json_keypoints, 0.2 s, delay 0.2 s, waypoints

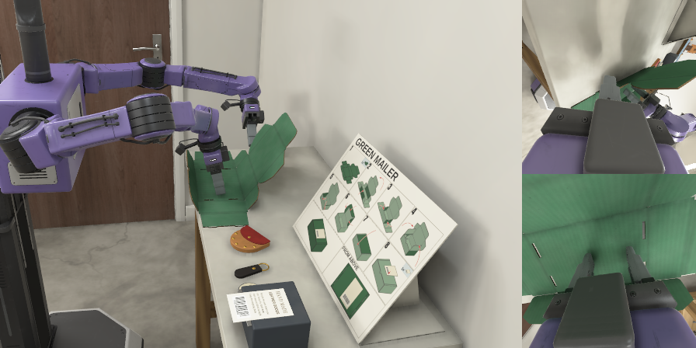R 515 -24 897, 21 0 -98, -1 -100 0, 61. L 648 198 934, 0 -74 -67, -1 -67 74, 0. Base. Camera 383 -1321 1606, 17 87 -46, 98 -17 6
{"right": {"points": [489.3, -24.2, 1014.7, 515.0, 15.9, 897.4, 514.5, -64.6, 897.4]}, "left": {"points": [648.0, 287.5, 1014.1, 647.6, 191.8, 941.1, 647.7, 205.2, 926.3]}, "base": [0.0, 0.0, 0.000]}

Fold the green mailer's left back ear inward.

{"right": {"points": [489.7, -24.0, 1008.2, 515.8, 16.1, 891.0, 515.2, -64.5, 891.0]}, "left": {"points": [643.3, 275.3, 1003.6, 642.7, 179.2, 931.0, 642.7, 192.6, 916.0]}}
